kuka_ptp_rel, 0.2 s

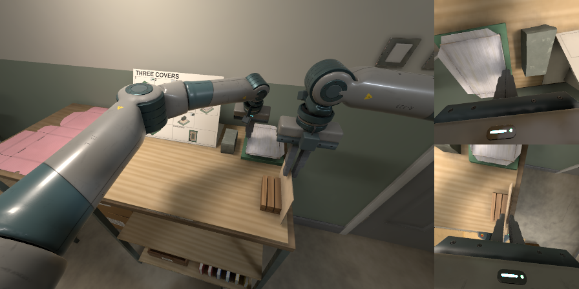R joints 99 43 -86 125 -79 95 -87, 479 -185 148, 0 0 -100, -18 -98 0, 13. L joints 92 0 -94 64 -102 76 55, 761 -96 62, 30 -5 -95, 18 98 0, 0. Torso joints 662. Base. Camera 140 4 536, 75 5 -66, 6 -100 0

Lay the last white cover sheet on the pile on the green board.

L: PTP_REL {A1 0.01, A2 -0.07, A3 -0.03, A4 -0.07, A5 -0.04, A6 0.06, A7 0.24}
